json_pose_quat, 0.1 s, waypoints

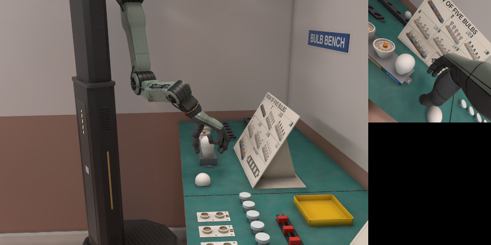R 168 -481 96, -4 0 -100, 94 -35 -3, 72, tips 20 11 148, 31 101 150, 8 102 149, -13 48 80. Base. Camera -605 -1590 593, 49 82 -28, 86 -52 -2
{"arm": {"position": [0.168, -0.481, 0.096], "rotation": [0.011, -0.821, -0.571, 0.015], "gripper": 0.072, "thumb": [0.020, 0.011, 0.148], "index": [0.031, 0.101, 0.150], "middle": [0.008, 0.102, 0.149], "ring": [-0.013, 0.048, 0.080]}, "base": [0.000, 0.000, 0.000]}

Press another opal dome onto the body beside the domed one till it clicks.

{"arm": {"position": [0.137, -0.512, 0.092], "rotation": [0.012, -0.818, -0.575, 0.015], "thumb": [0.020, 0.010, 0.148], "middle": [0.008, 0.102, 0.150]}, "base": [0.000, 0.000, -0.001]}
